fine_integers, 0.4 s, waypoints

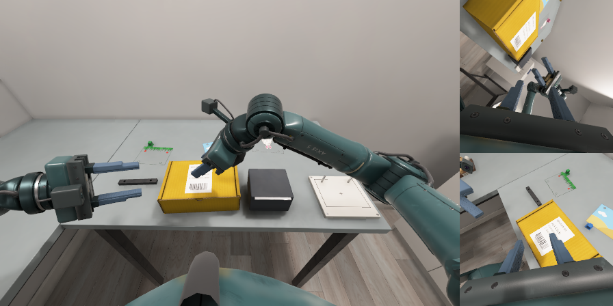R 430 22 177, 27 59 -76, 91 -41 0, 50. L 371 158 207, 29 -93 -24, 42 -10 90, 50. Base. Head -7 41. Camera 113 -10 488, 75 -9 -66, -12 -99 0
43009,2163,17659,-22141,-14320,-8224,5023,37106,15829,20697,17097,6054,-589,5000,0,0,0,-1199,7196

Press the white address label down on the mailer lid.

42882,1914,18515,-22154,-14316,-8178,5023,37115,15839,20686,17097,6058,-591,5000,17,15,-1,-1187,7189
